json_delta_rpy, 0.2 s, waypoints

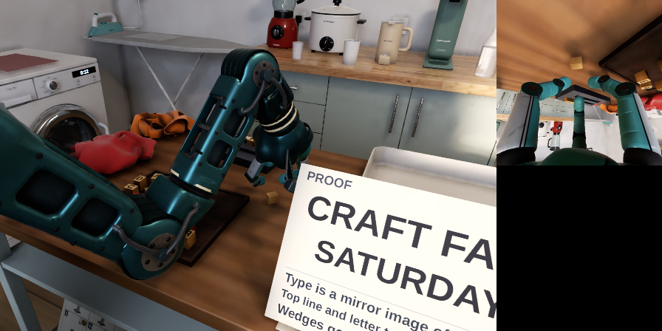R 561 -127 70, 43 31 -85, -16 95 26, 33, tips 0 -24 153, 22 12 152, -21 12 152. Base. Camera 1 -355 406, 79 39 -47, 45 -89 2

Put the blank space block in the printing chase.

{"arm": {"position": {"x": 0.0, "y": 0.0, "z": -2.5}, "rotation": {"roll": -0.2, "pitch": 0.1, "yaw": 0.2}, "grip": 0.23, "thumb": {"thumb_x": 0.0, "thumb_y": -0.1, "thumb_z": 0.0}, "index": {"index_x": 0.1, "index_y": 0.0, "index_z": 0.4}, "middle": {"middle_x": 0.0, "middle_y": 0.3, "middle_z": 0.4}}, "base": {"forward": 0.4, "left": 0.0, "turn_left": 0.0}}
